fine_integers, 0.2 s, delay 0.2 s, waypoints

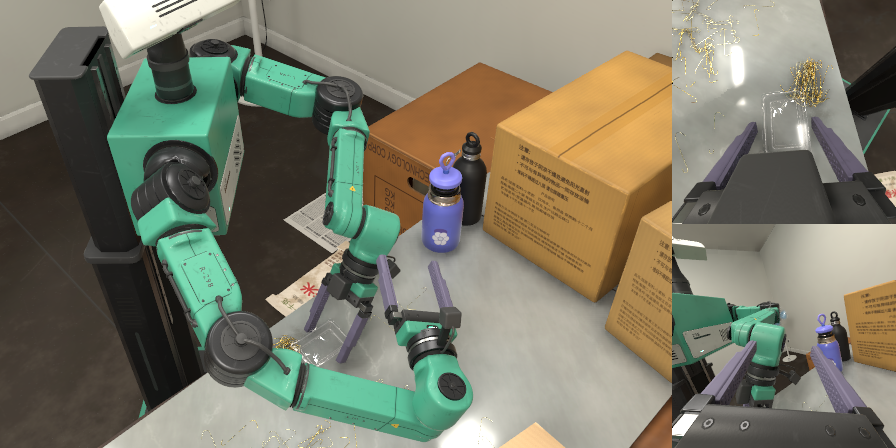R 433 -222 971, -16 98 13, 92 20 -35, 80. L 294 -216 781, -40 -35 -85, -66 75 0, 80. Camera 369 -995 1750, -5 75 -66, 100 3 -4
43274,-22190,97096,-11613,-9500,-8520,7975,29353,-21639,78117,9170,-24432,2613,8000

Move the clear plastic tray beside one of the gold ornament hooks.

43268,-22129,97077,-11626,-9647,-8519,7975,29337,-21567,78052,9188,-24437,2629,8000
